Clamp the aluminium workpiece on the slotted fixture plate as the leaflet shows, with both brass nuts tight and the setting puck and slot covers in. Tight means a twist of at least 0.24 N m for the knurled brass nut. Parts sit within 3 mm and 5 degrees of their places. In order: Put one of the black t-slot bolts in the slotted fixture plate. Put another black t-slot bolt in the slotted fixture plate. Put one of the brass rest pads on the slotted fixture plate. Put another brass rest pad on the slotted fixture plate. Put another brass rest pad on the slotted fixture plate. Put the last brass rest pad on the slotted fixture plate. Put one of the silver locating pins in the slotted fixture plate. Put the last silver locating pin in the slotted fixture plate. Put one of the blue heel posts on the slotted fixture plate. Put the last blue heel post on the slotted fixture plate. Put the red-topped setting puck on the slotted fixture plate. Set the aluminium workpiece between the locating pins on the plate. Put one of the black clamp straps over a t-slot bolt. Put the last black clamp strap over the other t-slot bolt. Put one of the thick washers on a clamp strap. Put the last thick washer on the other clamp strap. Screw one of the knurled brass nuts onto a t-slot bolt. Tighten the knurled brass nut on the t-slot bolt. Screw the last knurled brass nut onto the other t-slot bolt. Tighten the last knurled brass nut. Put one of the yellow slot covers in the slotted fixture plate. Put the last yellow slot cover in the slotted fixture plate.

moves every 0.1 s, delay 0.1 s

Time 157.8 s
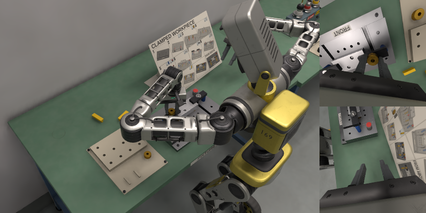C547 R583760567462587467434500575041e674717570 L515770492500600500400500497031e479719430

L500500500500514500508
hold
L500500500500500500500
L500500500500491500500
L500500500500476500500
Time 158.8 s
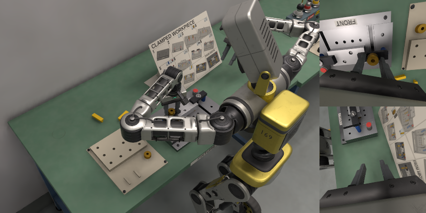C547 R583760567462587467434500575041e674717570 L515770492500600500411500453039e479719430

L500500500500446500500e500498500
L500500500500446500500
L500500500500445500500
Re500501500 L500500500500445500500e500497500
L500500500499446500500
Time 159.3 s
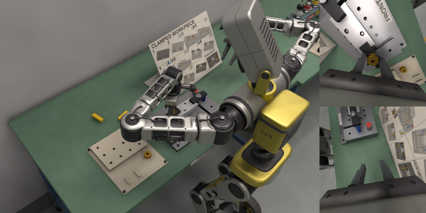C547 R583760567462587467434500575041e674717570 L515770492500600500496500400039e479718429

L500500500500446500500
L500500500500445500500
L500500500500445500500e500498500
L500500500500446500500
L500500500500446500500
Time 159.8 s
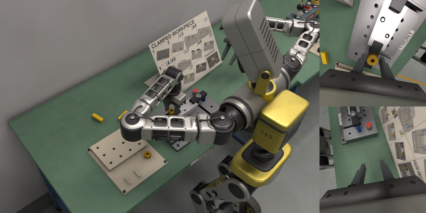C547 R583760567462587467434500575041e674717570 L515770492500600500584500446039e479717430

L500500500500445500500e500496499
L500500500500445500500
L500500500500446500500
L500500500500446500500
L500500500500445500500
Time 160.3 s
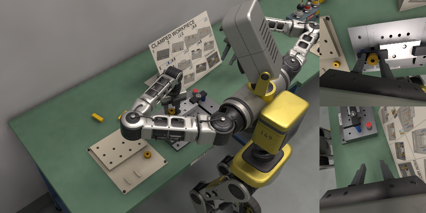C547 R583760567462587467434500575041e674718570 L515770492500600500589500545039e479716430

L500500500500445500500
L500500500500446500500e500497500
L500500500500446500500
L500500500500445500500
L500500500500449500500
